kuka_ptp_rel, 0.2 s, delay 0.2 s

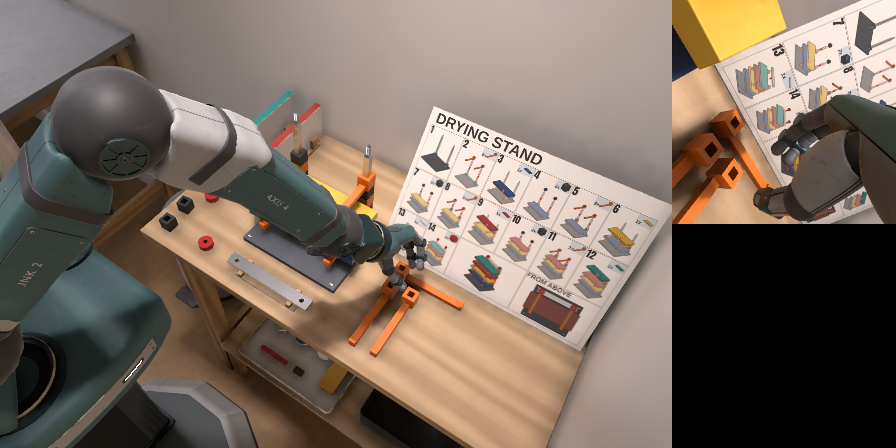R joints -60 40 108 -12 -41, 371 518 97, 46 1 -89, -2 100 0, 36, tips 16 21 125, 24 72 125, 7 72 125. Torso joints 608. Base. Camera 541 39 874, -35 51 -79, 82 57 1

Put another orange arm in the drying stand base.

GRIP(36.5)
